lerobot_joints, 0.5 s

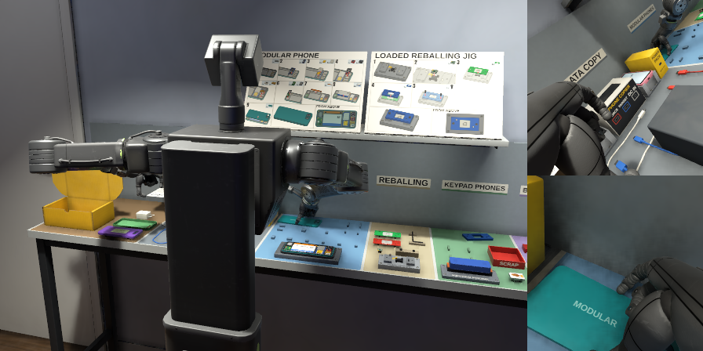R joints 70 17 -97 55 54 -31 71, 679 -47 11, 3 36 -93, 100 -9 0, 45, tips 13 0 101, 13 79 102, 6 37 62, -8 34 55, -18 33 50. L joints 93 108 -107 110 135 -42 -56, 385 419 172, 15 -30 -94, -81 51 -29, 39, tips 12 -4 96, 12 -74 97, 5 -36 62, -8 -33 55, -18 -33 49. Torso joints 771. Base. Camera -1041 -392 667, 93 27 -26, 27 -96 0
{"right_j1.pos": 69.7, "right_j2.pos": 16.9, "right_j3.pos": -96.8, "right_j4.pos": 55.0, "right_j5.pos": 54.5, "right_j6.pos": -31.3, "right_j7.pos": 71.2, "right_grip.pos": 56, "right_thumb_x.pos": 13.0, "right_thumb_y.pos": 0.1, "right_thumb_z.pos": 100.8, "right_index_x.pos": 13.0, "right_index_y.pos": 78.9, "right_index_z.pos": 101.8, "right_middle_x.pos": 5.7, "right_middle_y.pos": 36.8, "right_middle_z.pos": 61.8, "right_ring_x.pos": -8.0, "right_ring_y.pos": 33.9, "right_ring_z.pos": 55.4, "right_little_x.pos": -17.6, "right_little_y.pos": 33.0, "right_little_z.pos": 49.6, "left_j1.pos": 93.2, "left_j2.pos": 108.3, "left_j3.pos": -107.2, "left_j4.pos": 109.6, "left_j5.pos": 135.1, "left_j6.pos": -42.1, "left_j7.pos": -56.3, "left_grip.pos": 48, "left_thumb_x.pos": 12.5, "left_thumb_y.pos": -4.2, "left_thumb_z.pos": 96.4, "left_index_x.pos": 12.4, "left_index_y.pos": -74.2, "left_index_z.pos": 97.1, "left_middle_x.pos": 5.4, "left_middle_y.pos": -36.4, "left_middle_z.pos": 62.1, "left_ring_x.pos": -8.2, "left_ring_y.pos": -33.5, "left_ring_z.pos": 55.4, "left_little_x.pos": -18.2, "left_little_y.pos": -33.2, "left_little_z.pos": 49.5, "t1.pos": 770.6, "forward.pos": 0.0, "left.pos": 0.0, "turn_left.pos": 0.0}

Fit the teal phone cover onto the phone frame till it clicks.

{"right_j1.pos": 69.4, "right_j2.pos": 16.4, "right_j3.pos": -96.8, "right_j4.pos": 54.2, "right_j5.pos": 54.4, "right_j6.pos": -31.1, "right_j7.pos": 71.1, "right_grip.pos": 49, "right_thumb_x.pos": 12.3, "right_thumb_y.pos": 5.1, "right_thumb_z.pos": 94.7, "right_index_x.pos": 12.1, "right_index_y.pos": 73.9, "right_index_z.pos": 95.7, "right_middle_x.pos": 5.7, "right_middle_y.pos": 37.0, "right_middle_z.pos": 61.5, "right_ring_x.pos": -8.1, "right_ring_y.pos": 34.3, "right_ring_z.pos": 55.3, "right_little_x.pos": -17.4, "right_little_y.pos": 32.9, "right_little_z.pos": 49.6, "left_j1.pos": 93.2, "left_j2.pos": 108.2, "left_j3.pos": -107.2, "left_j4.pos": 109.5, "left_j5.pos": 135.2, "left_j6.pos": -42.1, "left_j7.pos": -56.3, "left_grip.pos": 49, "left_thumb_x.pos": 12.7, "left_thumb_y.pos": -3.9, "left_thumb_z.pos": 96.1, "left_index_x.pos": 12.5, "left_index_y.pos": -74.7, "left_index_z.pos": 97.5, "left_middle_x.pos": 5.4, "left_middle_y.pos": -36.5, "left_middle_z.pos": 62.1, "left_ring_x.pos": -8.2, "left_ring_y.pos": -33.6, "left_ring_z.pos": 54.9, "left_little_x.pos": -18.1, "left_little_y.pos": -33.5, "left_little_z.pos": 49.2, "t1.pos": 770.4, "forward.pos": 0.0, "left.pos": 0.0, "turn_left.pos": 0.0}
